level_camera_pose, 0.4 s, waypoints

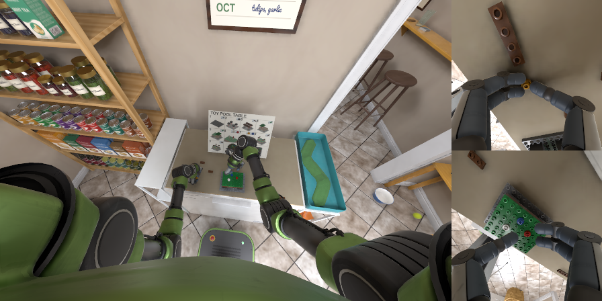R 49 830 388, 0 100 0, 78 0 63, 24, tips 0 -21 129, 12 20 131, -12 20 131. L -190 934 381, 0 100 0, 50 0 87, 6, tips 0 13 129, 12 -10 131, -12 -10 130. Base. Camera 946, 0 84 54, 100 0 0
R512707347500600500578500563024t500500500i500500500m500500500 L453734345500600500550500587006t500500500i500500500m500500500 B500500500

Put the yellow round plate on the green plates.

R525707342500600500596500529017t500504499i500498499m500498500 L458726345500600500550500587004t500499500i500501499m500501499
